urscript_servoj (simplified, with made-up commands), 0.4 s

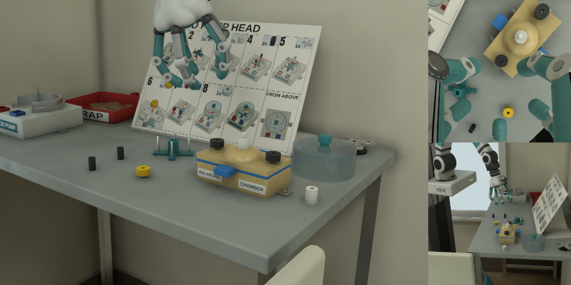R joints 13 6 132 1 23 167, 506 -102 198, 32 -7 -95, -95 -1 -32, 70, tips 0 -44 147, 40 -13 147, 25 34 146, -25 34 147, -40 -13 147. Torso joints 737. Base. Camera 2 -778 337, 59 75 -30, 79 -62 2
servoj([0.2282, 0.1120, 2.2991, 0.0091, 0.4006, 2.9114])
rq_move(143)
set_thumb([0.000, -0.044, 0.147])
set_index([0.040, -0.013, 0.147])
set_middle([0.025, 0.034, 0.146])
set_ring([-0.025, 0.034, 0.147])
set_little([-0.040, -0.013, 0.147])
set_torso([0.737])
set_base([0.000, 0.000, 0.0000])

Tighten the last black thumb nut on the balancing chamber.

servoj([0.2268, 0.0639, 2.3281, -0.0011, 0.3974, 2.9211])
rq_move(87)
set_thumb([0.000, -0.062, 0.147])
set_index([0.058, -0.019, 0.147])
set_middle([0.036, 0.050, 0.146])
set_ring([-0.036, 0.049, 0.147])
set_little([-0.058, -0.019, 0.147])
set_base([0.000, 0.000, 0.0001])
